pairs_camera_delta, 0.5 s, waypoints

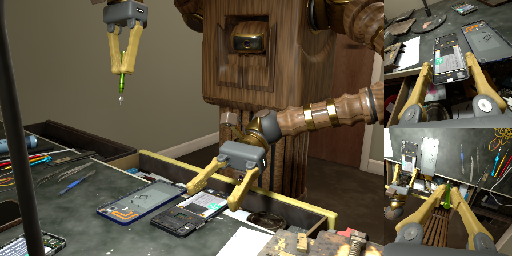R -136 -119 712, -5 100 2, -76 -5 65, 8. L 38 115 633, -58 56 -59, -78 -16 60, 72. Camera 296, 0 -96 -27

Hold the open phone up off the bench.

R: position x=+8 y=+1 z=-2 rotation rx=+1.0 ry=-10.4 rz=-0.1 grip=-8 | L: position x=-40 y=-75 z=+10 rotation rx=-3.3 ry=+5.7 rz=+2.3 grip=-11
